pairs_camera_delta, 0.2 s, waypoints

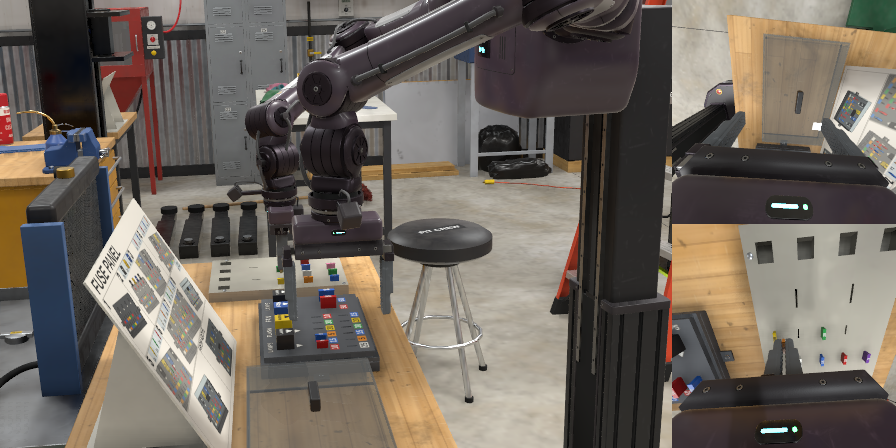R -105 76 1726, 3 96 26, -10 -26 96, 4. L 4 107 1131, 3 96 26, -99 6 -9, 110. Base. Camera 565, -3 -96 -26

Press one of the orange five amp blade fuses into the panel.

R: position x=+32 y=+28 z=-131 rotation rx=+0.1 ry=+0.1 rz=+0.5 grip=-4 | L: position x=+0 y=+1 z=-1 | base forward=+0 left=+0 turn_left=+0.0
